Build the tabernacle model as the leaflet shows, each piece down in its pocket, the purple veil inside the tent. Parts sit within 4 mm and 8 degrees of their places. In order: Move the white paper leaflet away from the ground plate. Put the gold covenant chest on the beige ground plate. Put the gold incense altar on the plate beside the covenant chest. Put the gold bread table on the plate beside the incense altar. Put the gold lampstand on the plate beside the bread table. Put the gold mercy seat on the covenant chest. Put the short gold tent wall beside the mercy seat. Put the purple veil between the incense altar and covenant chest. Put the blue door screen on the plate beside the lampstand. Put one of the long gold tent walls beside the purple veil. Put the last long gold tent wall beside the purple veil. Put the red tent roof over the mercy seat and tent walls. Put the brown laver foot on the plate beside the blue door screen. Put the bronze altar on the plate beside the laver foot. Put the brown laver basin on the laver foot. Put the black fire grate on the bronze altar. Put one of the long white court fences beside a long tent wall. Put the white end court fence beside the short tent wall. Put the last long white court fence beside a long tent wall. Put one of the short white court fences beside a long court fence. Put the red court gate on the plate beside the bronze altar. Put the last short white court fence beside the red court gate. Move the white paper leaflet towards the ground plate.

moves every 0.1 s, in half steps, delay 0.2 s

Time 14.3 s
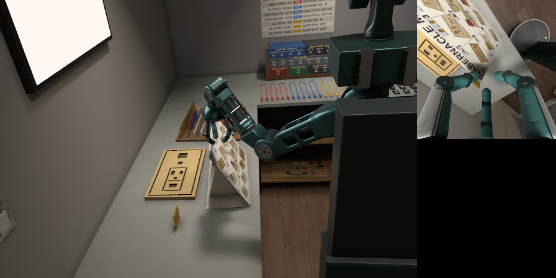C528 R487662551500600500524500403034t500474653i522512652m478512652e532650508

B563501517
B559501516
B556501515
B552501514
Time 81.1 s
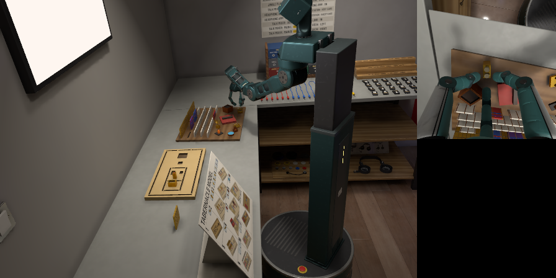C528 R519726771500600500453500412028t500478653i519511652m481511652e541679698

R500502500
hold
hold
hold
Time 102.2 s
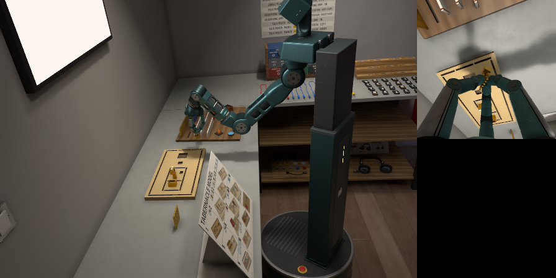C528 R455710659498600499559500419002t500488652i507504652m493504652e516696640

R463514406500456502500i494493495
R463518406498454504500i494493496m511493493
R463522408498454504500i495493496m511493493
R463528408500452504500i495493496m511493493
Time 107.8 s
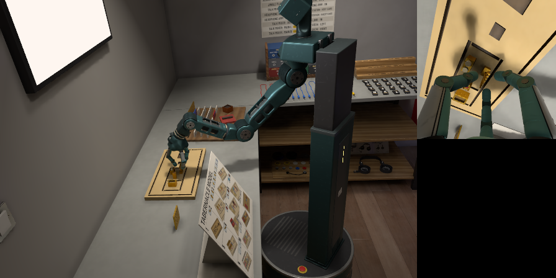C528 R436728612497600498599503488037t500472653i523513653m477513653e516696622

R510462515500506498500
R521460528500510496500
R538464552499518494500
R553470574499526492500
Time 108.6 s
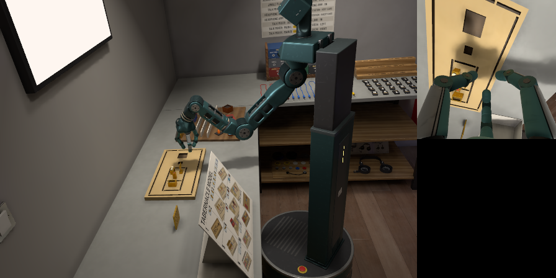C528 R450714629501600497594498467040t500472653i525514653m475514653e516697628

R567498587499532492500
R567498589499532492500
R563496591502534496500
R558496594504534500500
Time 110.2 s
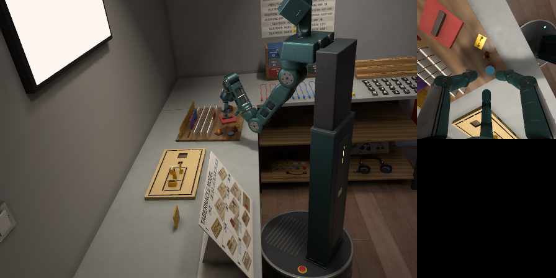C528 R506711706501600505526505404040t500472653i525514653m475514653e539708661

R592502560502534498500
R593504555502534496500
R596506549500534496500
R598506545500532496500
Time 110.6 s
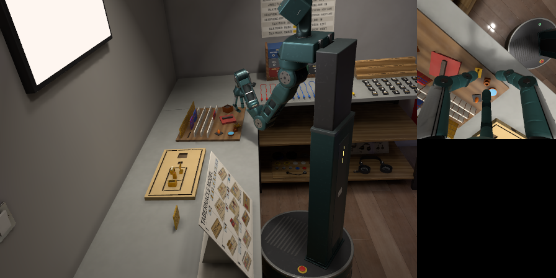C528 R526711719503600506501506400040t500472653i525514653m475514653e547709668

R601508538498534496500
R603508534498534498500
R604510528498534498500
R606510524496534498500
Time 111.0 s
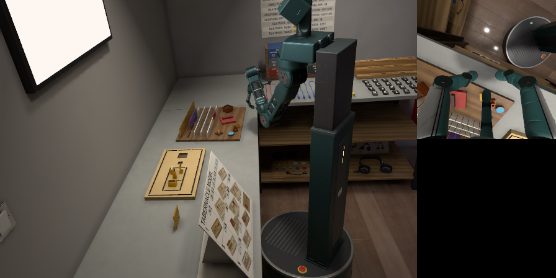C528 R547713728506600503476504403040t500472653i525514653m475514653e556709673

R607512517494534501500
R606514511494534501500
R607516505494536501500
R609516501494536503500
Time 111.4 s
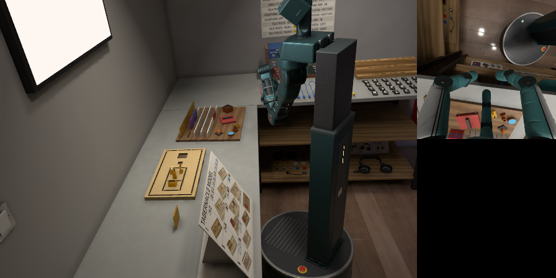C528 R571715732505600497452500412040t500472653i525514653m475514653e566709677

R609516501496534502500
R607516501498534502500
R605516504502532500500
R608516507506530499500
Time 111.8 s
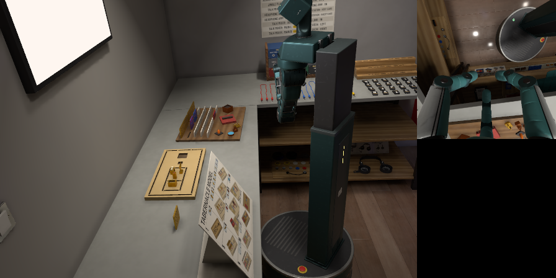C528 R594719733502600492431496428040t500472653i525514653m475514653e577709679

R605516505508528499500
R601514502508526497500
R585512502506520497500
R566512500506516499500
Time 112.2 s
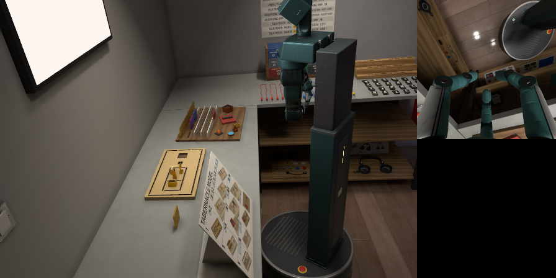C528 R617723734499600496417497445040t500472653i525514653m475514653e588708679

R548510498506512499500
R534506498504508498500
R518504498502504498500
hold
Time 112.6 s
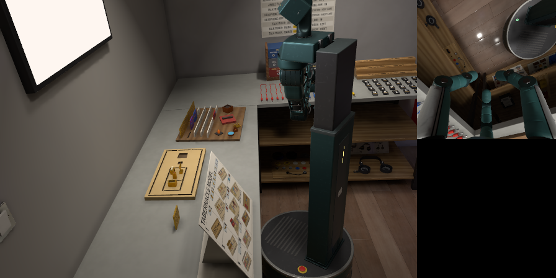C528 R631725734499600500411499455040t500472653i525514653m475514653e595707678

R500500500
hold
B499500501
B494500508
B485500523
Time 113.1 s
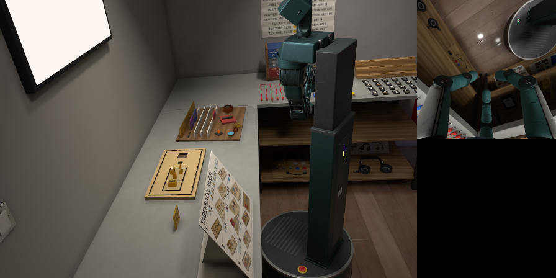C528 R632725734500600500410500456040t500472653i525514653m475514653e596707677

R500498498 B475499539
B466498553
R502498498 B460498562
B456497567
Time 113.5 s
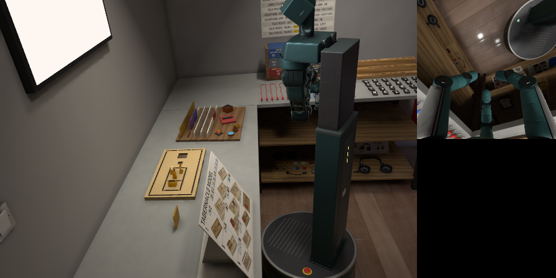C528 R629725733500600500413500450040t500472653i525514653m475514653e597707674

B455497570
B456497567
B461498559
B467498549
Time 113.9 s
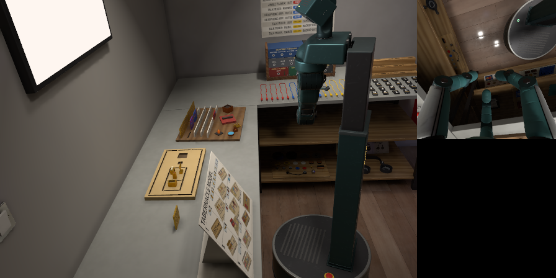C528 R622725728500600500425500434040t500472653i525514653m475514653e601707664

B476499536
R498502501 B487499520
B497500508
R497502501 B504500510
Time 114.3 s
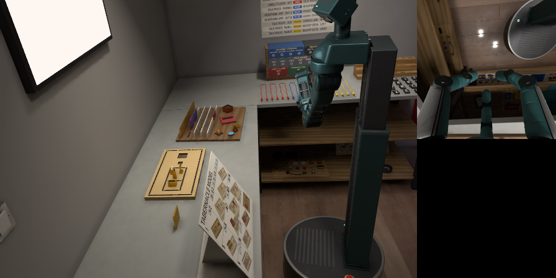C528 R617725722500600500436500423040t500472653i525514653m475514653e606707656

B510500522
R498500499 B515500537
R496498499 B519500549
B523501558
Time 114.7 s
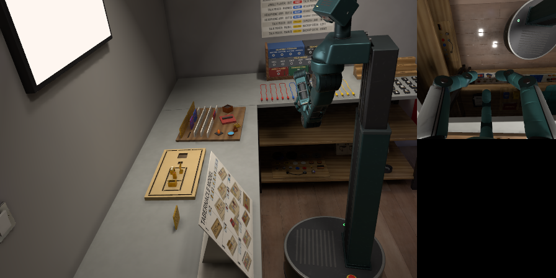C528 R612725722500600500439500421040t500472653i525514653m475514653e604707656

R496500500 B527501567
B529502572
B530502577
R499498497 B531502578
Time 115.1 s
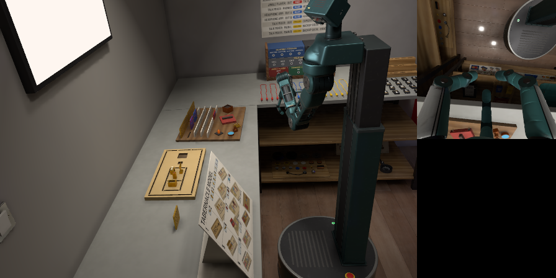C528 R583725720500600500453500412040t500472653i525514653m475514653e586707653

B531502577
B531502576
B529502572
B526502564
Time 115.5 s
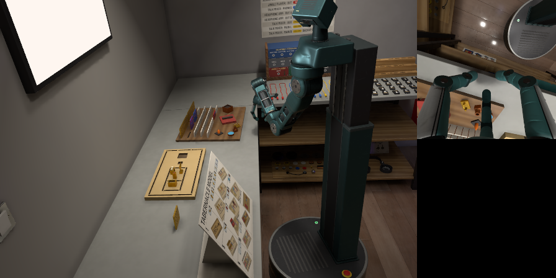C528 R544725708500600500474500403040t500472653i525514653m475514653e562707644

B522501555
B518501544
R504500502 B513501532
B508501519
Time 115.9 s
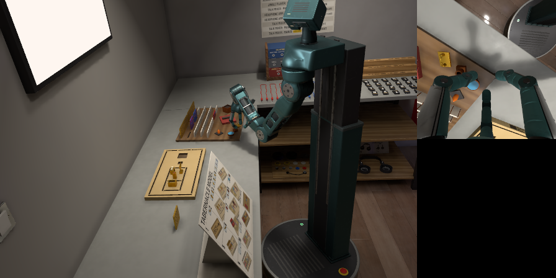C528 R514725692500600500493500400040t500472653i525514653m475514653e544707632

R504500502
hold
hold
R501500502
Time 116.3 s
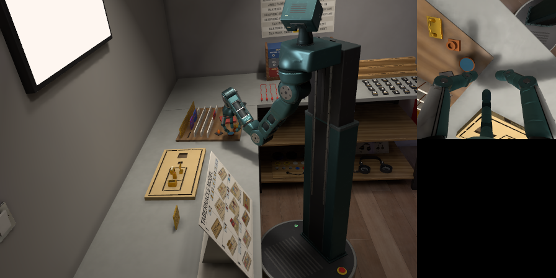C528 R504725685500600500500500400040t500472653i525514653m475514653e539707627

hold
hold
hold
hold
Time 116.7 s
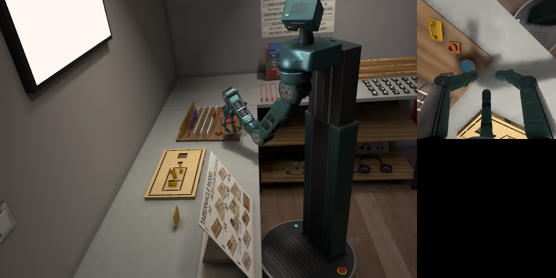C528 R505725686500600500500500400040t500472653i525514653m475514653e539707628

E491500
E468500
E436500
E403500
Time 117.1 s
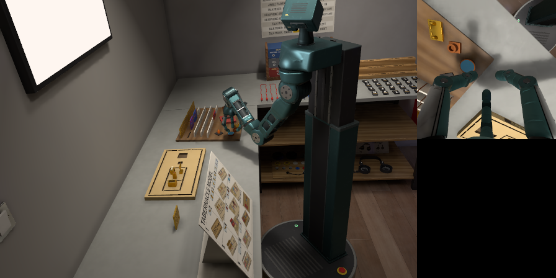C528 R505725686500600500500500400040t500472653i525514653m475514653e539707628

E377500
E362500
E361500
E373500
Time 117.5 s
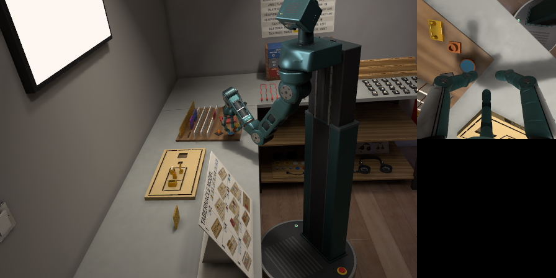C528 R505725686500600500500500400040t500472653i525514653m475514653e539707628

E397500
E431500
hold
hold
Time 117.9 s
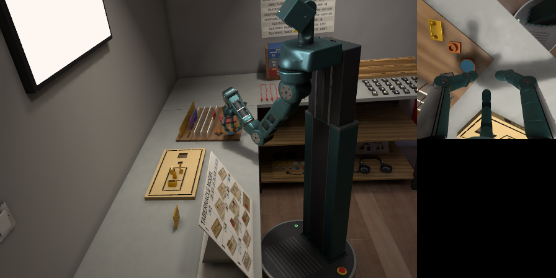C528 R505725686500600500500500400040t500472653i525514653m475514653e539707628

hold
hold
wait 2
R500500502
R503500516500502500500
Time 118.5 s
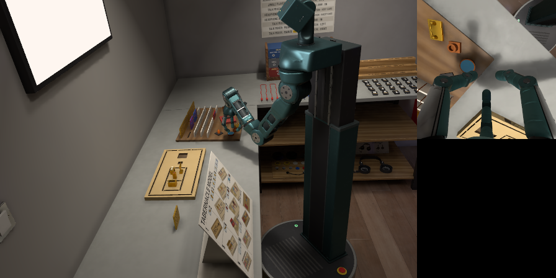C528 R505725686500600500500500400040t500472653i525514653m475514653e539707628

R506498536500506500500
R510496562500510500500
R513494581500512500500
R516500593500514500500
